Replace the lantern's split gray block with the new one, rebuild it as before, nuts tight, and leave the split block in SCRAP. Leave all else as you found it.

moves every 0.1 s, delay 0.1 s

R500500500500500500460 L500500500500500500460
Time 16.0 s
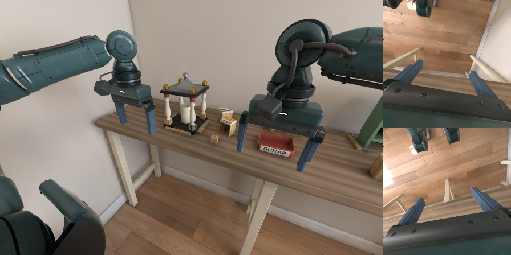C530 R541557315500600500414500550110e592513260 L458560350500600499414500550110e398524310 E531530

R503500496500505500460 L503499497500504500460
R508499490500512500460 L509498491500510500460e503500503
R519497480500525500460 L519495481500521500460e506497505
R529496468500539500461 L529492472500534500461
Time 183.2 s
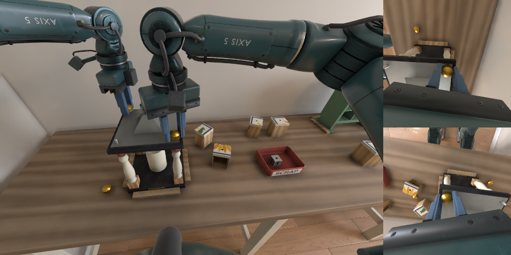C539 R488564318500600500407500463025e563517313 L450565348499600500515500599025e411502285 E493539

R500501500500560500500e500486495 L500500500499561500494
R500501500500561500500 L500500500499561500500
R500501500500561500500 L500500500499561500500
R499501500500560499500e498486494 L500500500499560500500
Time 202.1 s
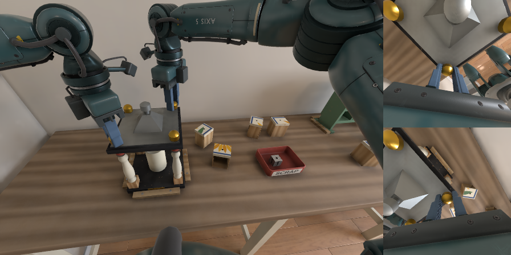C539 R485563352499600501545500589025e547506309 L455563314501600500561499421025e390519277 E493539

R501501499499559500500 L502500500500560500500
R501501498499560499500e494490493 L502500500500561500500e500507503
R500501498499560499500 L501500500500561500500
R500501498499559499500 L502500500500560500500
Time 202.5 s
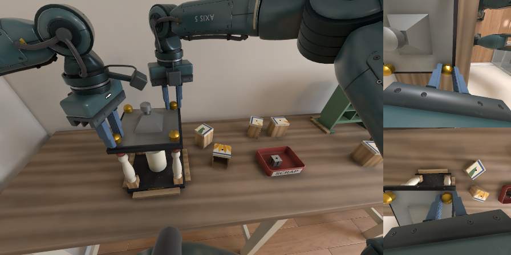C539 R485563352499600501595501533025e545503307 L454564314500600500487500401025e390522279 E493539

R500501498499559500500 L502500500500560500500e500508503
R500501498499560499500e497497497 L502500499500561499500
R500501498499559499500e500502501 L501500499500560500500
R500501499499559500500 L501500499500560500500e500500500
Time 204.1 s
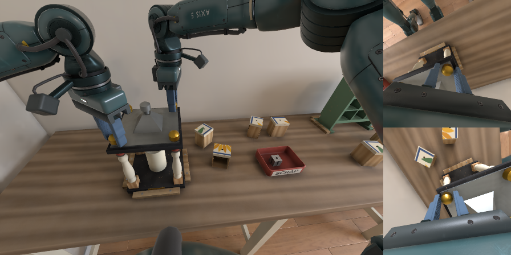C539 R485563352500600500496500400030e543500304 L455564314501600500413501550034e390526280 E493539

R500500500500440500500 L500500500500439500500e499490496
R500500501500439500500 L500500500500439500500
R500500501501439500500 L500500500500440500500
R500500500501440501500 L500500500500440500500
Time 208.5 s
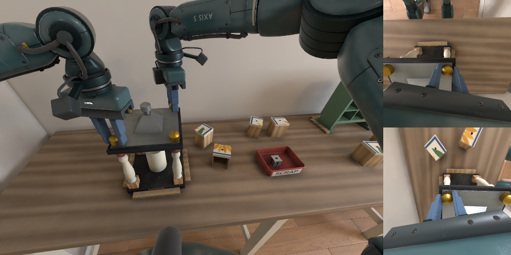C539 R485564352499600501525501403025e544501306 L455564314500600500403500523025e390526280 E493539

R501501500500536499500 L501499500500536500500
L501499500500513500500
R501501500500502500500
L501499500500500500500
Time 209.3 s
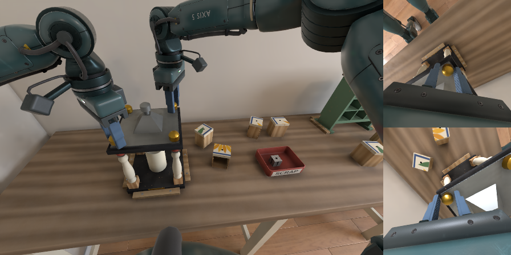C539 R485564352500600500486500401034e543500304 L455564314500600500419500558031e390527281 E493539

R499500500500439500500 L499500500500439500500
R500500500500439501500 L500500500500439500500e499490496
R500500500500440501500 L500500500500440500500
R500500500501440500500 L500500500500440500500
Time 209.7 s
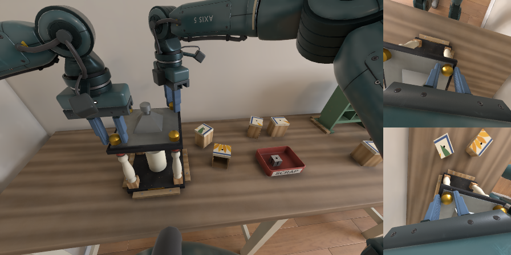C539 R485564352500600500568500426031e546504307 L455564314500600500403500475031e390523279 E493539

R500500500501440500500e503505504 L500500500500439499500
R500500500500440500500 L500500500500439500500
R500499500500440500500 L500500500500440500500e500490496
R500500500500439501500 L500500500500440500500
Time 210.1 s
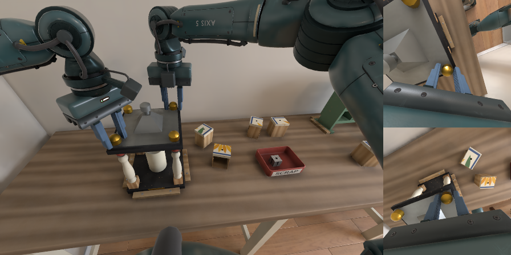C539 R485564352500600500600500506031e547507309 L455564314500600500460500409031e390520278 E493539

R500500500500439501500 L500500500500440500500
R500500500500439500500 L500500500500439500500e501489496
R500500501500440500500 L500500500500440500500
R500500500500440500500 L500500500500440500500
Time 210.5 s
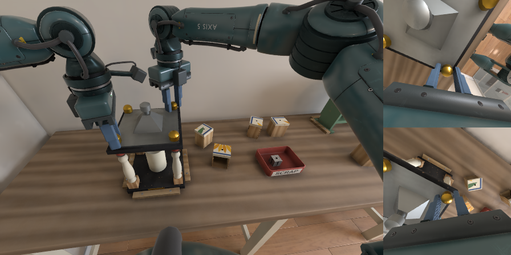C539 R485564352500600500566500575031e549511311 L455564314500600500535499407031e390516277 E493539

R500501500500440501500 L500500500500439500500
R500500500500439501500e502504501 L500500500501439500500e502488495
R500500500501439500500 L500500500500440500500
R500499500501440500500 L500500500500440500500
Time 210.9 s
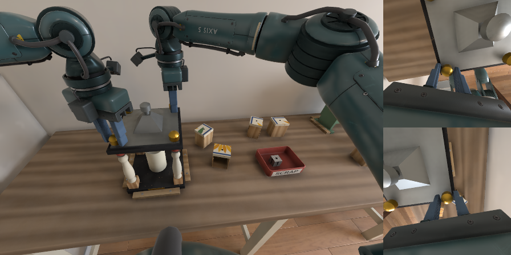C539 R485564352499600500482500598031e549514312 L455564314501600500595499470031e391512275 E493539

R500500500500440500500 L499500500500439500500e503487495
R500500500500440500500 L500500500500439500500
R500500500500439500500 L500499500500439500500
R500501500500440500500 L500500500500440500500
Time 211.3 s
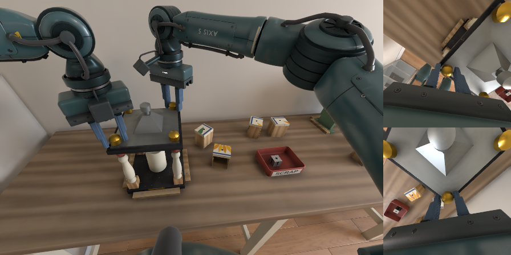C539 R485564352500600500407499538031e550517313 L455564314501600500576499565031e392507273 E493539

R500501500500448500489 L500500500500448500489e505488495
R500500500500489500500 L500500500500490500500
R500499500500534500500 L500500500500534500500
R501499500500557500500e501491497 L501500500500556500500
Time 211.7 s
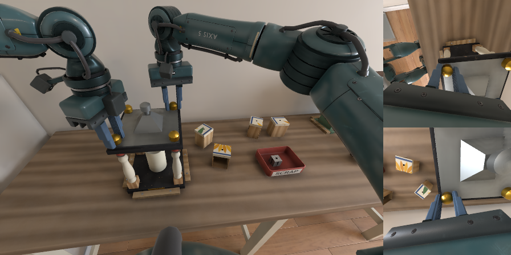C539 R485564352500600500402500478025e550519314 L455564314500600500527500596025e393503271 E493539

R501499500500561500500 L501500500500560500500
R501499500500561500494 L501500500500561500494e496511504
R501499500499561500500 L500500500500561500500
R501500500499560500500 L500500500500561500500
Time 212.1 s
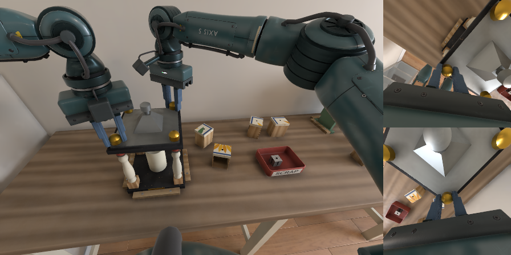C539 R485564352499600501414499551025e550516313 L455564314501600500585500553025e392508273 E493539

R501500500499561499500 L500500500500561500500
R501500500500561499500 L500500500500560500500e499509504
R501500500500560499500 L500500500500560500500
R501500500499560499500 L500500500500561500500
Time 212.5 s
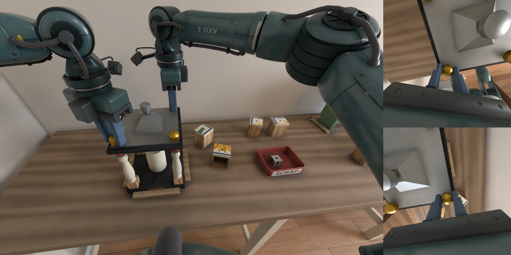C539 R485564352499600500497499600025e549514312 L455564314501600500590499456025e391513275 E493539

R501500500499561499500e497490495 L500500500500561500500e499508503
R501500500500561499500 L500500500500560500500
R501500500500561499500 L500500500500560500500
R501500500500561500500 L500500500500561500500
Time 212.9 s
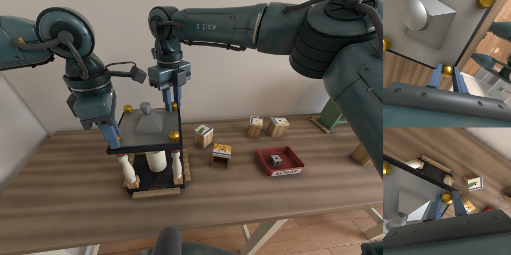C539 R485564352499600500576500565025e548510311 L455564314501600500522500402025e390517277 E493539

R501500500500561500500 L500500500500561500500e500508503
R501500500499560499500 L500500500500560500500
R501500500499560499500 L500500500500561500500
R501500500500561499500e495489494 L500500500500561500500e500507503
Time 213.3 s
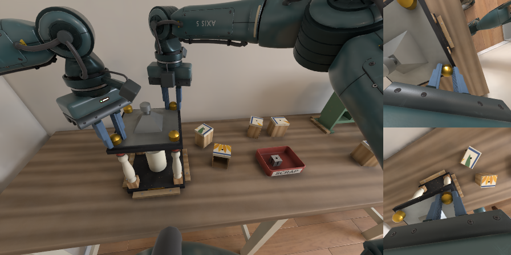C539 R485564352499600500598501481025e547507309 L455564314501600500437500422025e390521278 E493539

R501500500500561499500 L501500500500561500500
R501500500499560499500 L501500500500560500500
R501500500499560499500 L501500500500560500500
R501500500499560499500 L501500500500560500500e500507502
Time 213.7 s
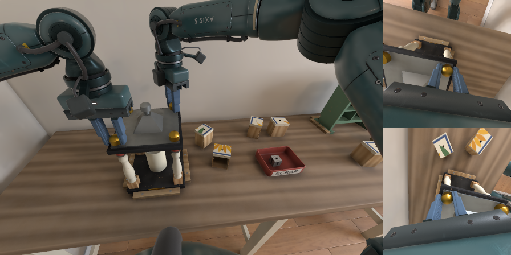C539 R485564352499600500546501411025e545503307 L455565314500600500400500501025e390525280 E493539

R501500500500557499500e492490492 L501500500500557500500
R501500500500536500500 L501500500500536500500
R501500500500513500500 L501500500500513500500
hold
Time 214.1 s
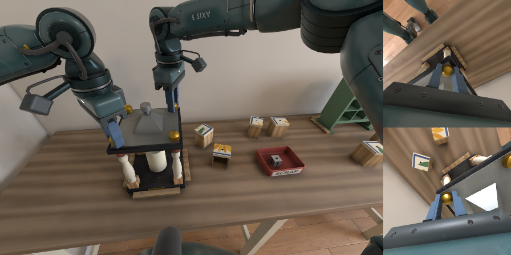C539 R485564352499600501474500403025e543500304 L455564314500600500427500568025e390528281 E493539

hold
R501500500500475500510 L501500500500475500510
R501500500500450500506 L501500500500450500506
R500500500500441500500 L500500500500440500500e498492496
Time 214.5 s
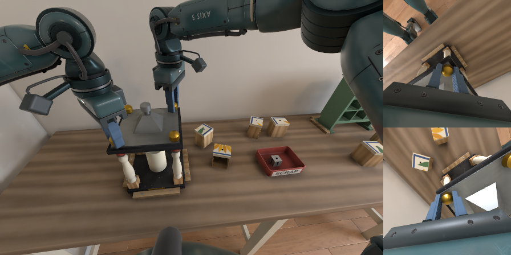C539 R485564352500600501485501401030e544500305 L455564314500600500420500559028e390528281 E493539

R499500500500440500500 L499500500500440500500
R499500500500439500500 L499500500500440500500
R500500500500439500500 L500500500500439500500e499490496
R500500500500440501500 L500500500500439500500
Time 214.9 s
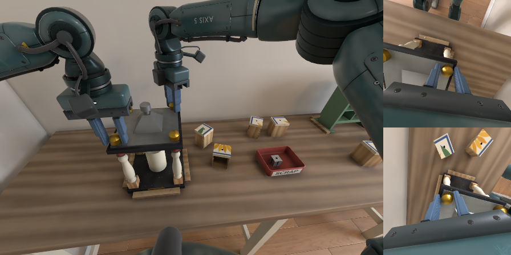C539 R485564352500600500568500427031e546505308 L455564314500600500403500475031e390524280 E493539

R500500500500440501500 L500499500500439500500
R500500500500440500500e503505503 L500500500500440500500e501491495
R500500499501439500500 L500500500500440500500
R500500500501439501500 L500500499500440500500
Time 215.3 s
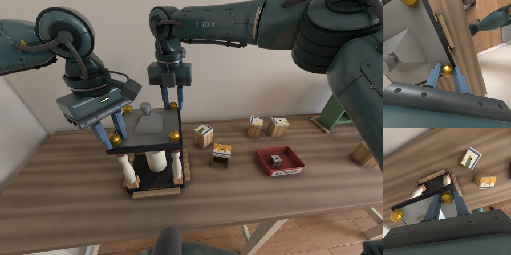C539 R485564352500600500600500506031e547508310 L455564314500600500459500409031e390520278 E493539

R500500500500440501500 L500500500500440500500
R500500500500440500500 L500500500500439500500e500489495
R500500500500440500500 L500500500500439500500
R500500500500440500500 L500499500501440500500
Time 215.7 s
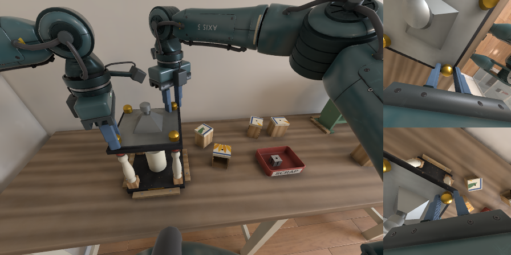C539 R485564352499600500557500582031e549511311 L454564314501600499546499411031e390516276 E493539

R500500501500440500500 L500500500500440500500
R500500500500439500500e501504502 L500500500500439500500e502489495
R500500500500439500500 L500500500500440500500
R500500500500440501500 L500500500500440500500
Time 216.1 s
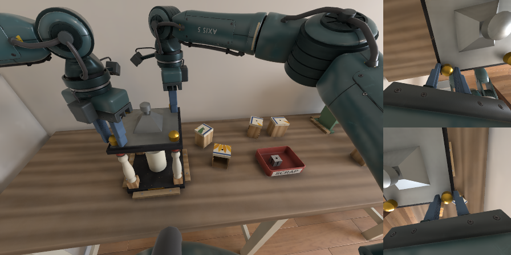C539 R485564352500600500471500596031e549515313 L455564314501600500598499481031e391512275 E493539

R500500500500440501500 L500500500500440500500e504487495
R500501500500440500500 L500500501500440500500
R500500500501440500500 L500500500500440500500
R500500500501439500500 L500500500500439500500
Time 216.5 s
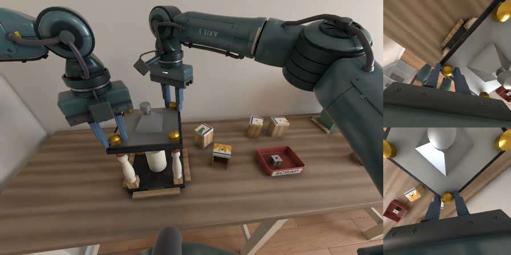C539 R485564352500600500407500538031e550517314 L455564314501600500577499564031e392507273 E493539

R500500500500447500489 L500500499500447500489e504487495
R500500500500489500500 L500500500500489500500
R500500500500534500500 L500500500500534500500
R501500500500557499500e499492497 L500500500500557500500
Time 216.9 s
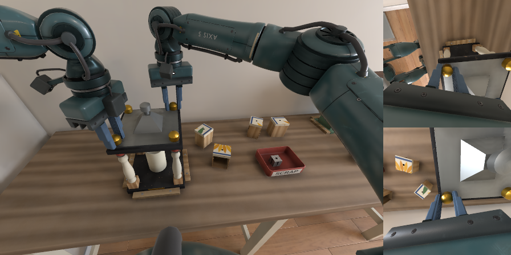C539 R484564352499600500402499478025e550519314 L455565314501600500527500596025e393503271 E493539

R501500500499562499500 L500500500500561500500
R501500500499562500493 L500500500500561500494
R501500500500561500504 L500500499500561500500e498510504
R501500500500560499500 L500500499500560500500
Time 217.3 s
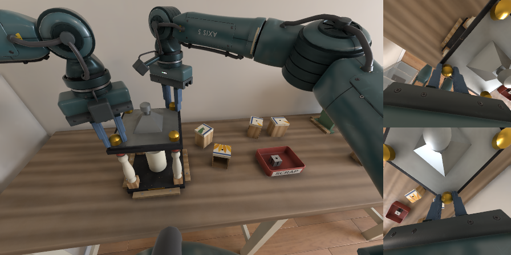C539 R485564352500600500414500551025e550517313 L455564314501600500585499552025e391509274 E493539

R501500500500560499500 L500500499500560500500
R501500500500561499500e498492497 L500500499500561500500
R501500500500561500500 L500500499500561500500
R501500500500561500500 L500500499500561500500e499508503
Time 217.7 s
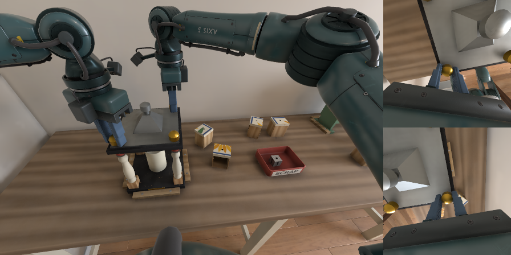C539 R485564352499600500497499600025e549514312 L455564314501600500590499456025e390514275 E493539

R501500500499561499500 L500500500500560500500
R501500500499560499500 L500500500500560500500
R501500500500561500500e497490495 L500500500500561500500e499508504
R501500500500561500500 L500500500501561500500
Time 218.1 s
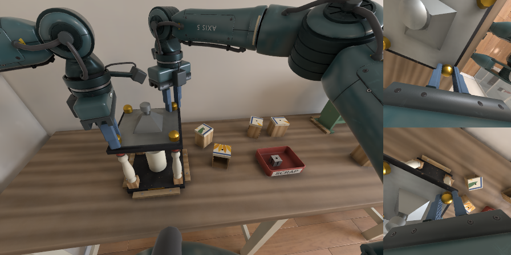C539 R485564352500600500576500565025e549511311 L455564314501600500522499402025e390518277 E493539

R501500500500561500500 L500500500501561500500
R501500500499561499500 L500500500500560500500
R501500500499560499500 L500500500500560500500e500505502
R501500500500561499500 L500500500500561500500
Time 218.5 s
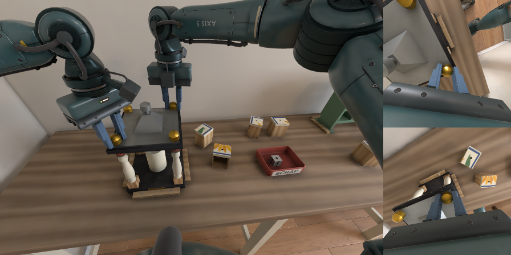C539 R485564352499600500598501481025e547507309 L455564314501600500438500422025e390522279 E493539

R501500500500560499500 L500500500500561500500
R501500500499560499500e493489493 L500500500500561500500
R501501500499561499500 L500500500501560500500
R501501500499561499500 L500500500501560500500
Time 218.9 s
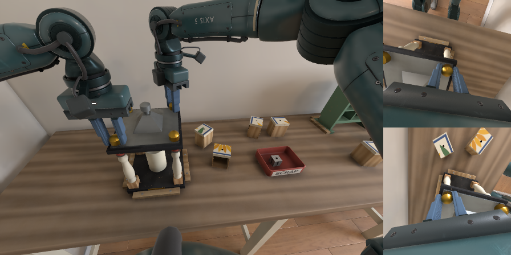C539 R485564352499600500547501412025e545503307 L455565314501600500400501501025e390525280 E493539

R501501500499556499500 L500500500500557500500e501505502
R501501500500536499500 L500500500500536500500
hold
L500500500500502500500
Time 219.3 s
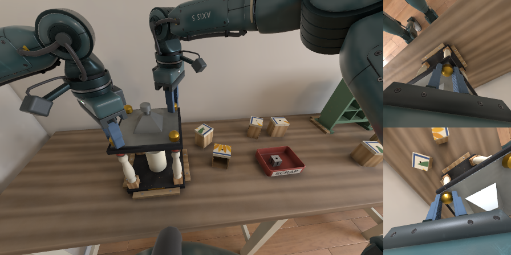C539 R485564352499600501477500403025e543500304 L455565314501600500425501566025e390528281 E493539

hold
hold
R501500500500475500510 L500500500500475500510
R501500500500450500506 L500500500500450500506
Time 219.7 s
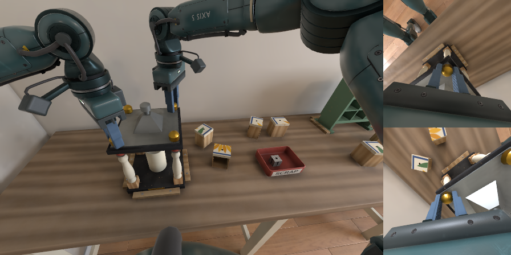C539 R485564352499600501472500404025e543500304 L455565314501600500428501570025e390528281 E493539

R501500500500440500500 L501499500500440500500e500490497
R500500500500439500500 L500499500500440500500
R500500500501439500500 L500500500500440500500
R500500500501439500500 L500501500499439500500
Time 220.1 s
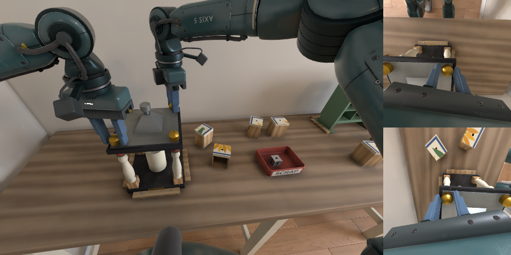C539 R485564352500600500549500413031e545504307 L455564314500600500400500497031e390525280 E493539

R500500500500440500500e503507504 L500500500500440499500e500491497
R500500500500440500500 L500500500500440500500
R499500500500439501500 L500500499500439500500
R500501500500440500500 L501500500500439500500e500490496
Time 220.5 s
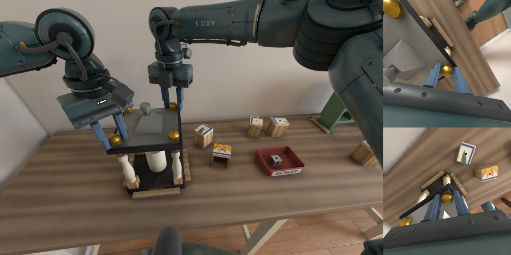C539 R485564352500600500599500484031e547507309 L454565314500600500440500420031e390522278 E493539

R500501500500440500500 L500500500500439500500
R500500500500440500500 L500499500500440500500
R500500501500440501500 L500500500500440500500
R500500500500439501500e502504502 L500500500500440500500e501489495
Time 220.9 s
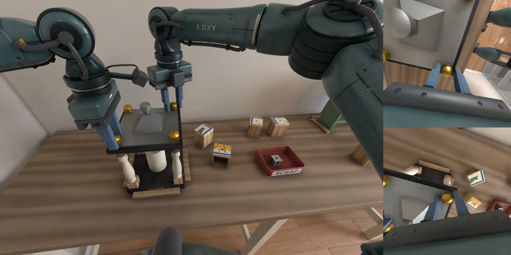C539 R485564352500600500581500559031e548511311 L455564314500600500515500401031e390518277 E493539

R500500500500439500500 L500500500501440500500
R500499500501440500500 L500500500500440500500
R500500500500440501500 L500500500500439500500
R500500500500440500500 L500500500500439500500e502488495
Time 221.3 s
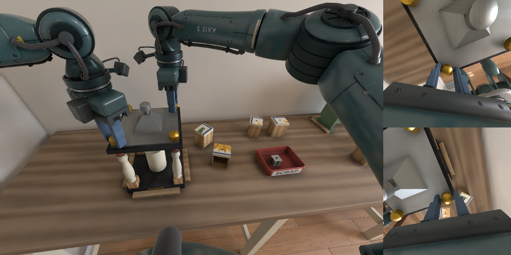C539 R485564352500600500494500600031e549514312 L455564314501600500591499459031e390513276 E493539

R500500500500439500500 L500500500500440500500
R500500500500439500500 L499499500500440500500
R500501500500440500500 L500500500500440500500
R500500500500440500500 L500500500500439500500e504486495
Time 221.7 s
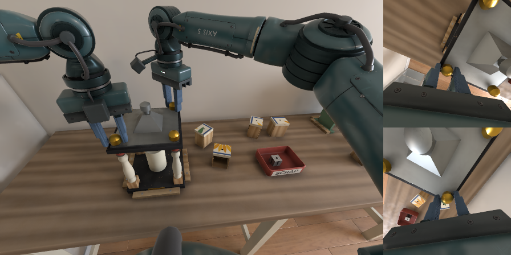C539 R485564352500600500425500566031e549517313 L455564314501600500594499535031e391509274 E493539

R500500500500439500500 L500500500500439500500
R500500500500448501484 L500500500500448500484
R500500500500489500500 L500500500500489500500
R501500500500534499500e499494498 L500500500500534500500
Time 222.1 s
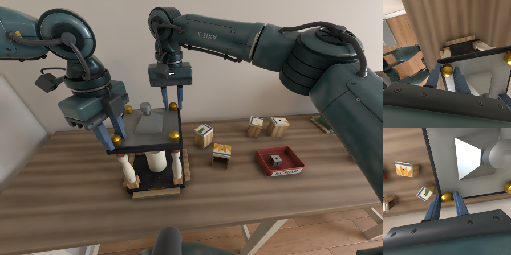C539 R485564352500600500401500484029e550520314 L455565314501600500532500595031e393504272 E493539

R501500500500556500500 L500500500500557500500
R501500500500561500500 L500500500500561500500e497510504
R501500500500561499500 L500500500500560500500
R501500500499561500500 L500500500500560500500
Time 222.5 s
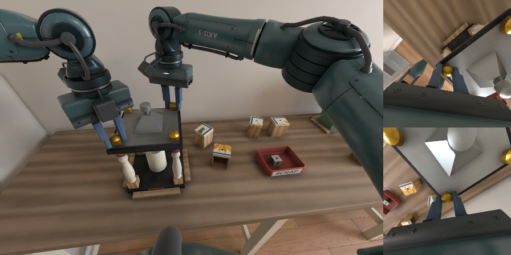C539 R485564352499600501409499541024e550517314 L455565314501600500579499562025e392508273 E493539

R500500500499561500500 L500500500500561500500
R500500500499561499500 L500500500500561500500e498509503
R500500500500560499500e497491496 L500500500500560500500
R500500500500560499500 L500500500500560500500
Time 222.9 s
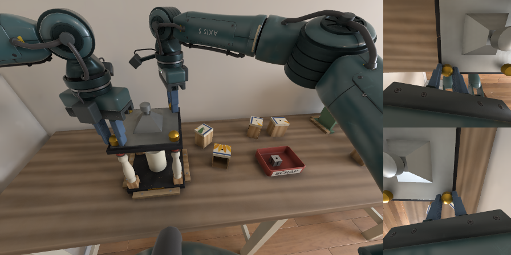C539 R485564352499600500475499597024e549515313 L455565314501600500597499477025e390513275 E493539

R500500500499560499500 L500500500500561500500
R500500500499561500500 L500500500500561500500
R500500501500561500500 L500500500500560500500e499507503
R500500501500561500500 L500500500500560500500
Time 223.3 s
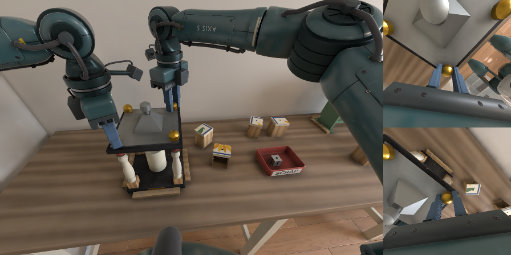C539 R485564352500600500560500580024e549512311 L455565314501600500543499410025e390517277 E493539

R500500501500561500500 L500500500500561500500
R500500501500560500500e496490495 L500500500500561500500
R501500501499560500500 L500500500500561500500
R501500501499561500500 L500500500500560500500e500506502
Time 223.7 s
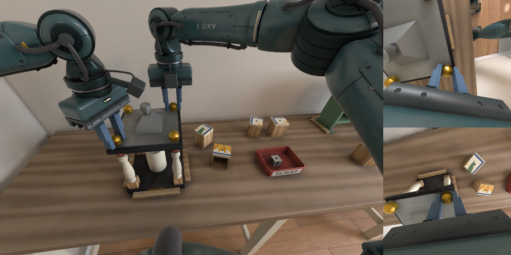C539 R485564352499600501599500514024e548508310 L455565314500600500466500406025e390521278 E493539

R501500501500561499500 L500500500500560500500
R501501501500561499500 L500500500500561500500
R501501500499561499500 L500500500500562500500
R501501500499561499500 L500500499500562500500e500507502
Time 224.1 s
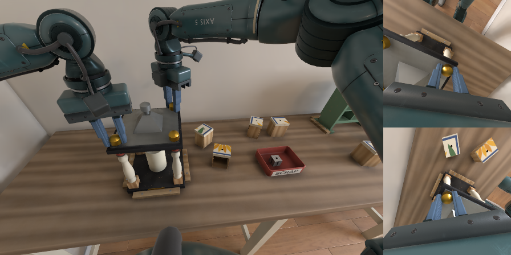C539 R484564352499600501565501424025e546505308 L455565314500600500403500477025e390525280 E493539

R500501500500561499500e492489492 L500500499500562500500
R500501500500557499500 L501500500500558500500
R500500500500537500500 L501500500500537500500
R500500500499515500500
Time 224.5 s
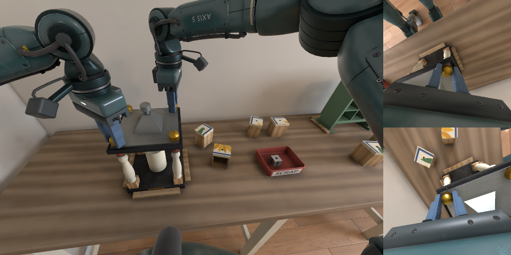C539 R485564352500600501485501401025e543501305 L454565314500600500420500560026e390528281 E493539

L501500500500503500500
hold
R500500500500501501515 L501500500500501500515
R500500500500500500500 L501500500500500500500
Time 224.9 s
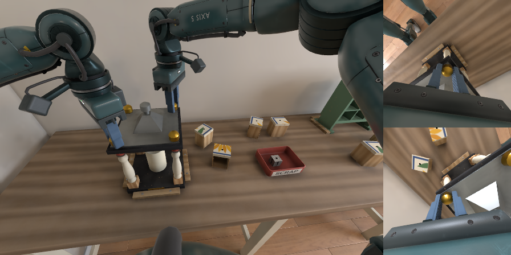C539 R485564352500600500472500404024e543500305 L454565314500600500428500569025e390528281 E493539

L500499500
R500497500 L499496500
R500493500 L499492500
R500485500 L500485500
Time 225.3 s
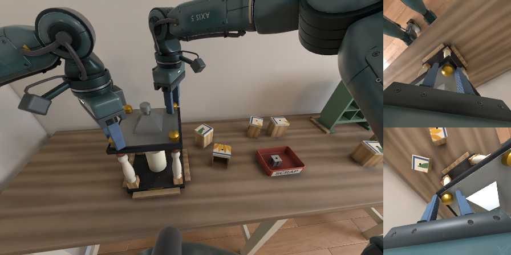C539 R485564352500600500472500404040e543500305 L454564314500600500428500569040e390528281 E493539

R504479499 L497479497
R521475492 L482476487
R539475484 L466476476e475492471
R546476480 L460476470
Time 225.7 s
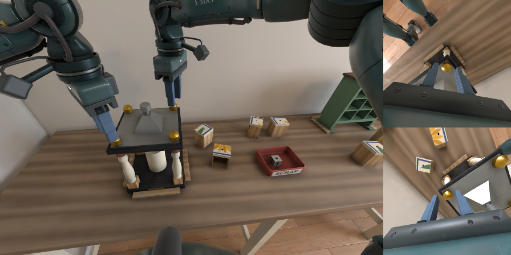C539 R488556350500600500472500404040e546496302 L451556311500600500428500569040e389525278 E493539

R544478481 L462478471
R534484487 L470485479
R522490492 L481490487
R510496496 L491496494
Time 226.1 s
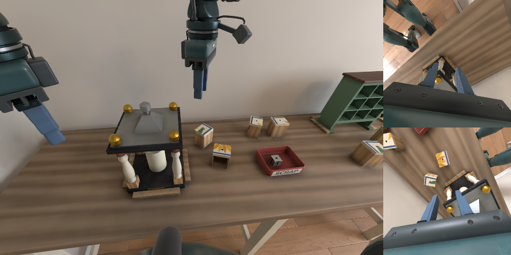C539 R506547343500600501472501404040e565488296 L436547300501600501428500569040e378524265 E493539

hold
hold
hold
hold
